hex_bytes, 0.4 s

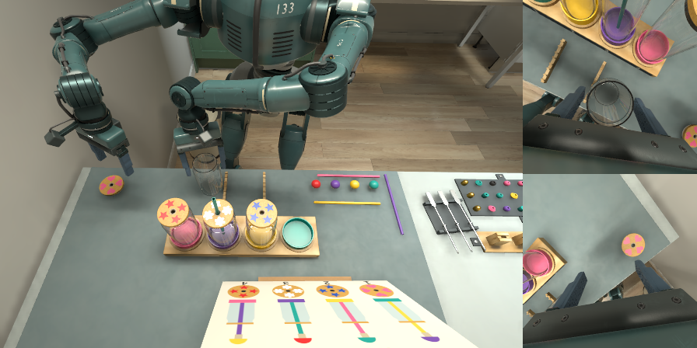R -366 562 385, -8 98 -15, -88 0 48, 86. L -140 601 401, 9 94 -33, -97 0 -26, 85. Base. Camera 726, 2 84 53, 100 -2 0

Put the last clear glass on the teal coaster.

80080080080080080036D7D980086B8008008003A3800800800
